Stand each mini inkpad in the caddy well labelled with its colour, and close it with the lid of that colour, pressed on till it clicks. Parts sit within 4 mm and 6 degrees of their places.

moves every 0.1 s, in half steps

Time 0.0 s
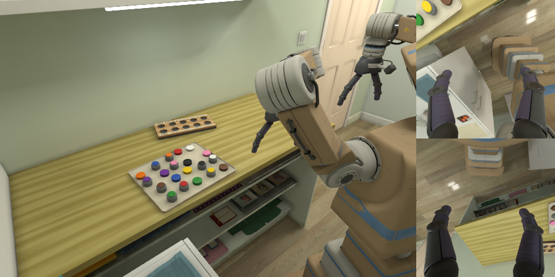C531 R629589455500600500403500476126t500426646i500574647e683541440 L552613420500600500597500524126t500575646i500426647e537542364

R504498498 L502498498
R504494498 L504494498
R504484498e494502523 L504484498e508482497
R504472498e491498535 L504470500e512466495
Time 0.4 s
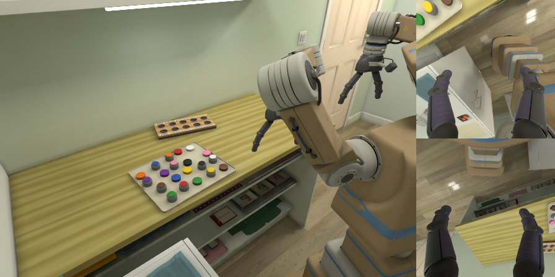C531 R629587455500600500403500476126t500426646i500574647e684541442 L552611420500600500597500524126t500575646i500426647e538540364

R502462498e491488533 L502460500e510456497
R502452498e493482529 L502450498e512450497
R504444498e496474518 L502444498e514448495
R504450498e497468506 L504450498e510452497
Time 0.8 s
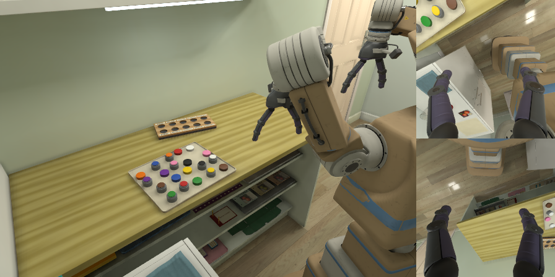C531 R629576455500600500403500476126t500426646i500574647e683536448 L552600420500600500597500524126t500575646i500426647e541530362

R504456498e496464500 L504454498e506454499
R504462498e496464500 L502458498e504456500
R502458498e498462498 L502456500e504456500
R502458498e498462498 L504456500e506456499
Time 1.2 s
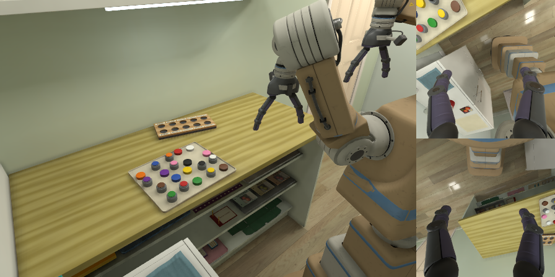C531 R629568455500600500403500476126t500426646i500574647e683528448 L552592420500600500597500524126t500575646i500426647e542520362

R504460498e498464500 L504460498e502458500
R504456500e498462500 L504456498e504456500
R504458500e498462500 L502458498e504456500
R504458498e498462500 L502458498e504456502
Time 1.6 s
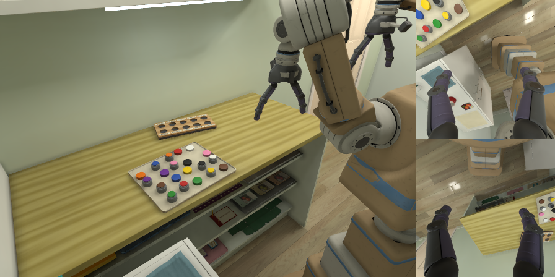C531 R629558455500600500403500476126t500426646i500574647e683519447 L552582420500600500597500524126t500575646i500426647e544510362

R504460498e496464500 L504460498e502458502
R504458498e496462500 L504456500e502456502
R504462498e496464500 L502460500e502456502
R502468498e494464501 L502468498e498458502
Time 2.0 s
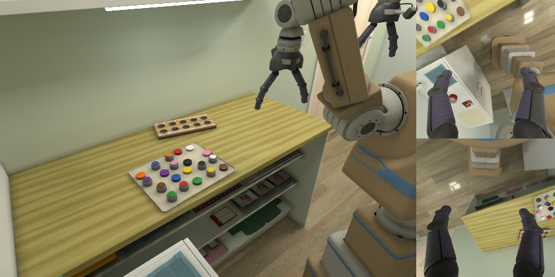C531 R629550455500600500403500476126t500426646i500574647e683510447 L552574421500600500597500524126t500575646i500426647e544501361

R502480500e494476503 L504480498e496472502
R504492500
hold
hold
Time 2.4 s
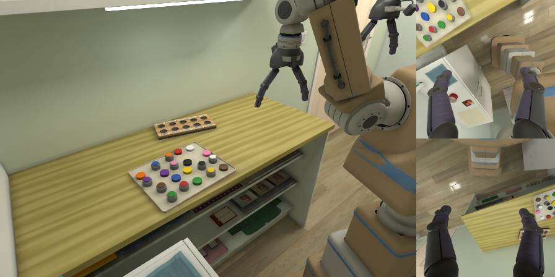C531 R629549455500600500403500476126t500426646i500574647e682507447 L552573421500600500597500524126t500575646i500426647e544497362

hold
hold
B500500501
B502500505
B504501512
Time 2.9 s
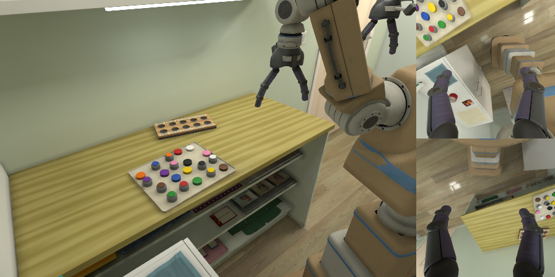C531 R629549455500600500403500475126t500426646i500574647e682507448 L552573420500600500597500524126t500575646i500426647e544497361

B506501519
B509501526
B512501533
B513502540
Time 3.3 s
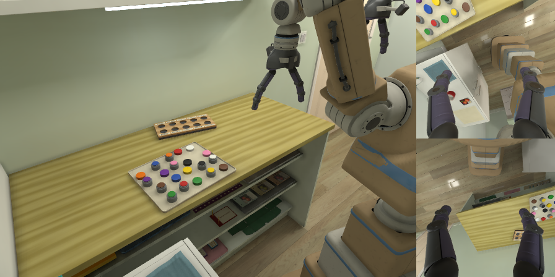C531 R622549457500600500405500468126t500426646i500574647e676507454 L548573416500600500595500532126t500575646i500426647e545497357

B515503546
B518503552
B520503558
B521504563
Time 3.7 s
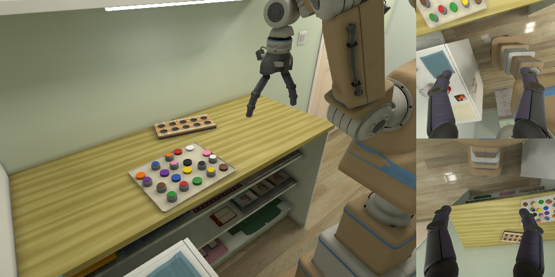C531 R609549459500600500411500454126t500426646i500574647e662507464 L542573407500600500589500546126t500575646i500426647e547497348

B522504567
B523504570
B525505576
B525505577
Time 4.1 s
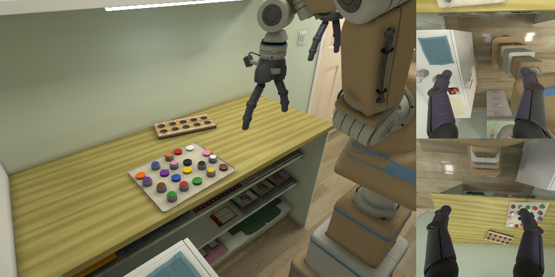C531 R590549458500600500423500436126t500426646i500574647e640507474 L535572393500600500577500564126t500575646i500426647e553497336

B526505579
B528505582
B528505584
B528505585
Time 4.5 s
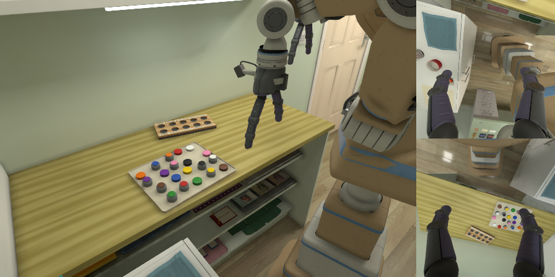C531 R568549452500600500441500419126t500426646i500574647e614507480 L531573376500600500559500581126t500575646i500426647e563497325

B528505584
B528506583
B528506584
B527505581
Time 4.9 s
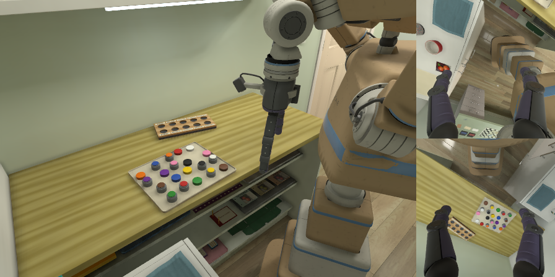C531 R549549440500600500463500407126t500426646i500574647e586507479 L532573357500600500537500593126t500575646i500426647e576498316

B527505580
B525505574
B523504571
B522504567
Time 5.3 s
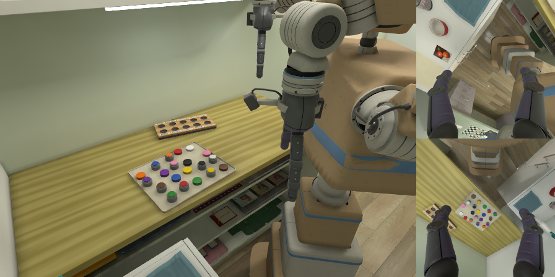C531 R534549426500600500486500401126t500426646i500574647e561507472 L537573341500600500514500599126t500575646i500426647e589498311

B521504564
B520503558
B518503553
B516503547
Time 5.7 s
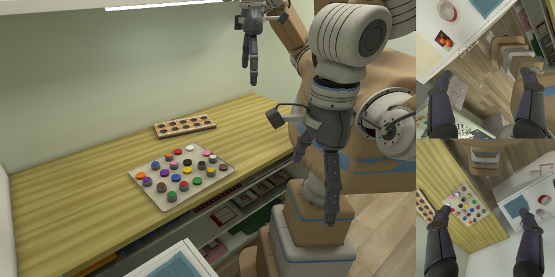C531 R526549414500600500502500400126t500426646i500574647e543507463 L542573331500600500498500600126t500575646i500426647e599497310

B514502541
B512501535
B509501528
B507501522
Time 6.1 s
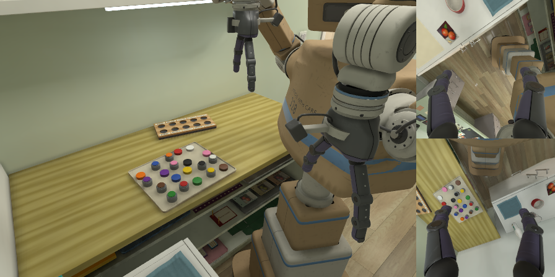C531 R521549403500600500515500401126t500426646i500574647e534507456 L548572323500600500485500599126t500575646i500426647e606497310

B505501515
B502501507
hold
hold
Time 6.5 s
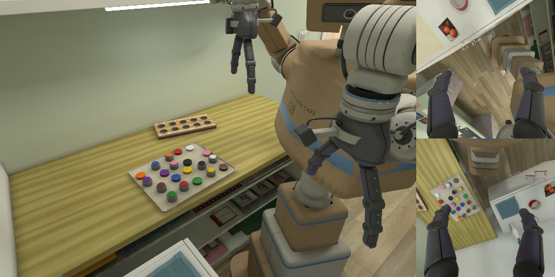C531 R520549401500600500518500402126t500426646i500574647e531507453 L549573321500600500482500598126t500575646i500426647e608497310

hold
hold
hold
hold
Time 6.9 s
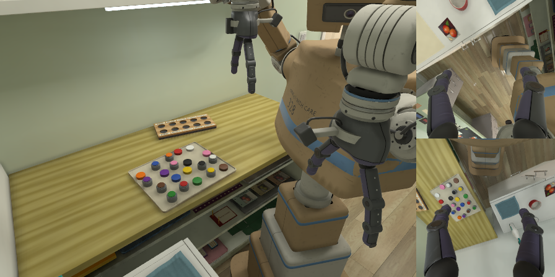C531 R520549401500600500518500402126t500426646i500574647e531507453 L549572322500600500483500598126t500575646i500426647e608497310

hold
hold
R502498504500502500500
R504498504500508498500
R511500505502518496500
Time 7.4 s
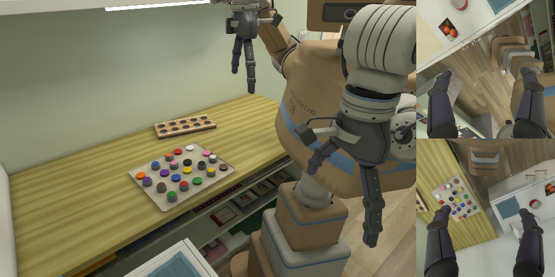C531 R520549401501600500515500401126t500426646i500574647e531507453 L549572322500600500483500598126t500575646i500426647e608497310

R517500504503530492500
R520500504505542487500
R522500504507554485500
R526500501510568483500
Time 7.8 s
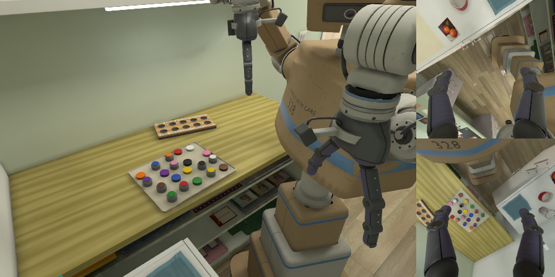C531 R524549401510599502484504401126t500426646i500574647e531506455 L549573322500600500483500598126t500575646i500426647e608497310

R530500499512576481500e492504505
R532500495516588480500e491504507
R531500491522598480500e493500509
R529498489526606479500e495498511
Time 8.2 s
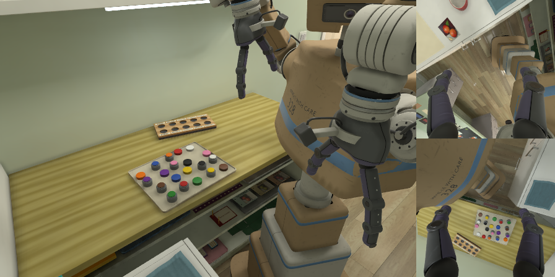C531 R531550399527596503429522433126t500426646i500574647e531506456 L549572322500600500483500598126t500575646i500426647e608497310

R525500486530614479500e495498513
R520502482534620479500e495498513
R514504481540626480500e495496515
R506510479546632479500e495496515
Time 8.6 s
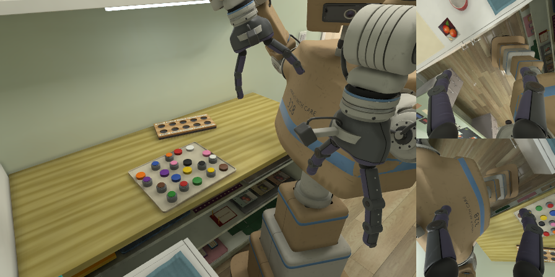C531 R535551395543590497412542521126t500426646i500574647e530505459 L549572322500600500483500598126t500575646i500426647e608497310

R496514478548636479500
R486518479552640479500
R479524486556640480500
R471530493558642480500
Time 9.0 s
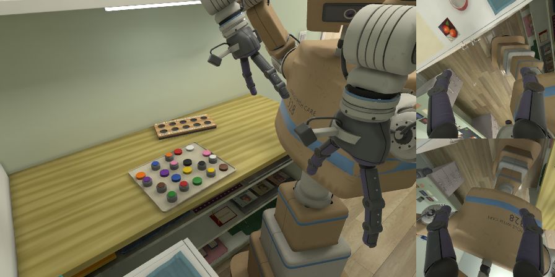C531 R532555389547587484486526596126t500426646i500574647e529504463 L549573322500600500483500598126t500575646i500426647e608497310

R464534501557638482500
R459538510557638484500
R454540521555636487500
R453540531551632489500
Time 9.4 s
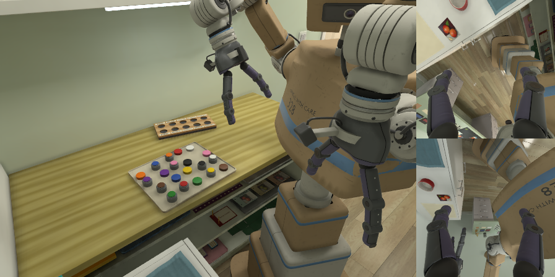C531 R523564391538589476577484562126t500426646i500574647e528504466 L549572322500600500483500598126t500575646i500426647e608497310

R450538541547628491500e503494514
R452536549544620496500
R455532555540612498500
R458530560536606501500
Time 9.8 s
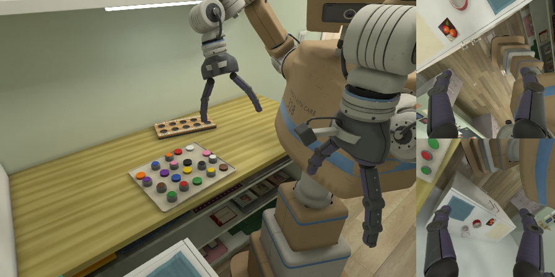C531 R513571399523595478594472480126t500426646i500574647e528503470 L549572322500600500483500598126t500575646i500426647e608498310

R464524562532598503500
R470518561529586505500
R474514559525578508500
R479510552521566508500
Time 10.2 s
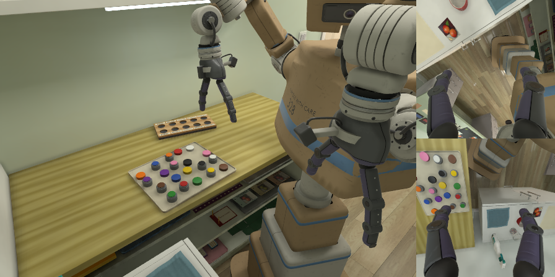C531 R504577413508599490551488415126t500426646i500574647e528503472 L549572322500600500483500598126t500575646i500426647e608498310

R484506546517554508500
R488504539513542509500
R491502531509532505500
R496500518506518503500
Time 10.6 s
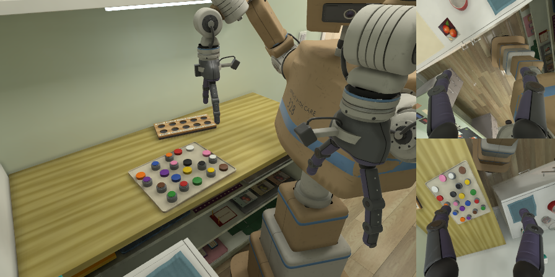C531 R500579422501600498520498402126t500426646i500574647e528502474 L549572322500600500483500598126t500575646i500426647e608498310

R499500510504508502500
R502498504
hold
hold
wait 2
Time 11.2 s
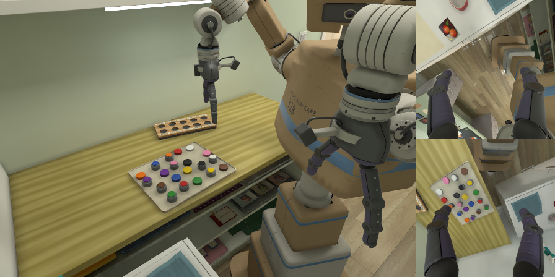C531 R500579423500600500517500401126t500426646i500574647e528502473 L549572322500600500483500598126t500575646i500426647e608498310

hold
R504496504
R505496506
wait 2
R500500504t500501500i500499500
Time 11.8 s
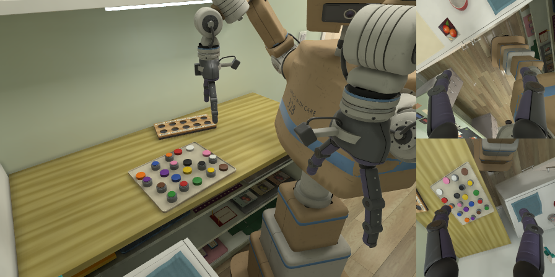C531 R500579423500600500517500401126t500426646i500574647e528502473 L549572322500600500483500598126t500575646i500426647e608498310

R497504508498502500500t500512500i500488500
R491512515
R480524526500504500500t500511500i500489500
R471536537500506500500t500507499i500490499
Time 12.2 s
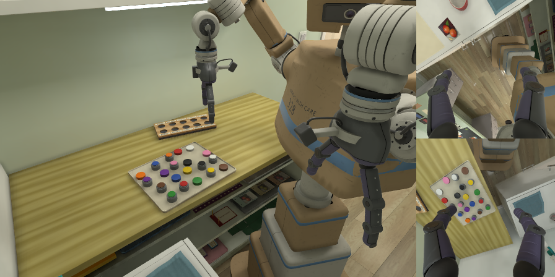C531 R498581425500600500516500401110t500436646i500563647e526503476 L549572322500600500483500598126t500575646i500426647e608498310

R462548546500506500500t500506500i500489500
R455556555500506502500t500505500i500489500
R451560559500508502500t500506500i500488500
R448564561500508502500t500507500i500489500
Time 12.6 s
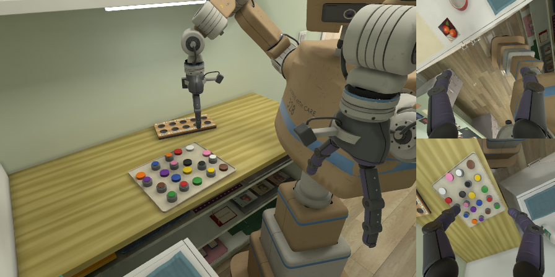C531 R488594437500600500510500400088t500445646i500549647e518510483 L549572322500600500483500598126t500575646i500426647e608498310

R448564561500506500500t500508500i500489500
R450566561500506500500t500508500i500488500e461550532
R449564559500508502500t500508500i500489500e461558534
R450568561500508502500t500508500i500495500e463564532
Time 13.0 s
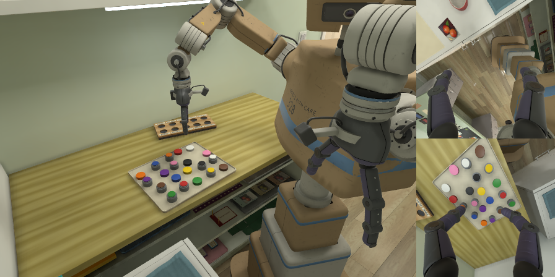C531 R477607448501600500505499400068t500453646i500538647e510521490 L549572322500600500483500598126t500575646i500426647e608497310

R451568559500506502500t500508500i500496500e466566527
R451568557500508502500t500511500e472564523
R451570555500508502500t500509499i500483497e473568515
R453574555500506502500t500504500i500499500e477568510
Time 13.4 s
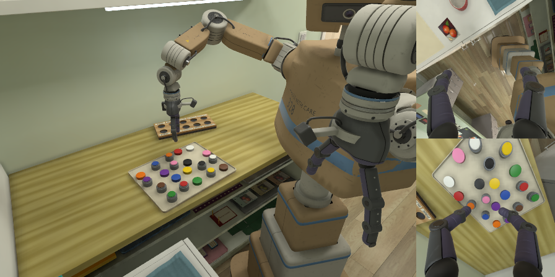C531 R465625462501600499499499400048t500466646i500530647e504535495 L549572322500600500483500598126t500575646i500426647e608498310

R457576552500506502500t500511497i500485496e480568506
R458578548500508502500t500501500i500507501e482574496
R465570538500508502500e485570493
R475562529500506504500
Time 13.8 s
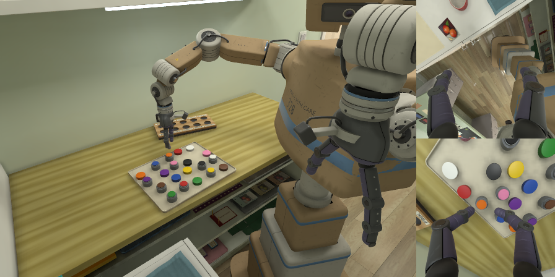C531 R455642472501600500494500400041t500470645i500527646e500550496 L549572322500600500483500598126t500575646i500426647e608498310

R486550517500506502500t500497501
R495536509500504502500
R500520502500502502500t500499500
R500510500
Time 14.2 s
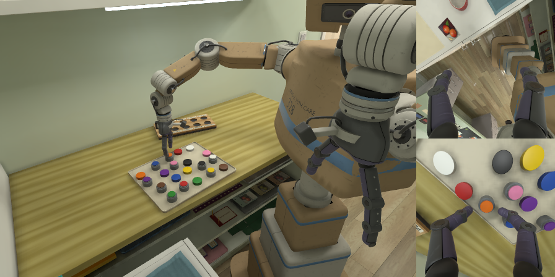C531 R453651475500600500491500400047t500467646i500531647e499557494 L549572322500600500483500598126t500575646i500426647e608498310

hold
hold
hold
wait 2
R504496500
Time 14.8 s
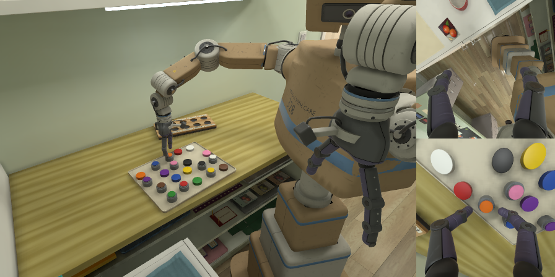C531 R453651475500600500491500400048t500467646i500532647e499557494 L549572322500600500483500598126t500575646i500426647e608498310

hold
hold
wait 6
R504514500
R504532500t500505500i500495500
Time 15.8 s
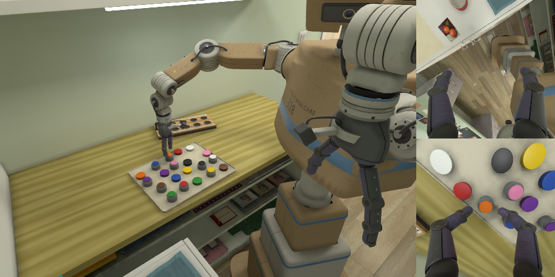C531 R453652475500600500491500400048t500467646i500532647e499558494 L549572322500600500483500598126t500575646i500426647e608498310

R502530500
R502516500i500495500
R504508502t500505500i500495500
Rt500505500i500495500
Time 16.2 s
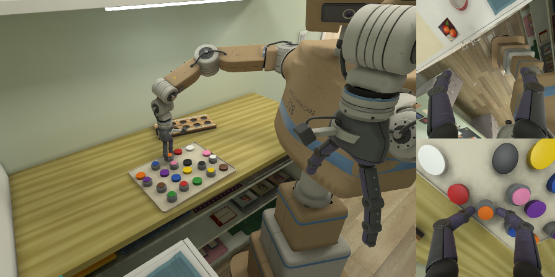C531 R453658475500600500491500400037t500473646i500526647e499562493 L549572322500600500483500598126t500575646i500426647e608498310

Ri500495500
R502494500i500495498
R502486500t500509497i500485495
R502474502t500516494i500476491e500494502
